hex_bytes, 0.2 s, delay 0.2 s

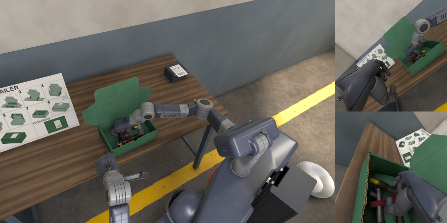R -152 1056 722, -11 99 0, -99 -11 -6, 19, tips 16 23 106, 17 72 107, 6 43 75, -10 40 64, -21 39 59. L -149 877 446, -15 94 31, 42 34 -84, 17, tips 17 -25 106, 17 -69 107, 6 -44 74, -10 -40 66, -21 -39 59. Base. Camera 1085, 7 75 65, 100 -9 0

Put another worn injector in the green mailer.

7DA7F35DD8038007E6CF08008008008008008007FF7FB7D28008008008008008007FE7FD803800800800D3A800800800800800800800800800800800800800800800800800800
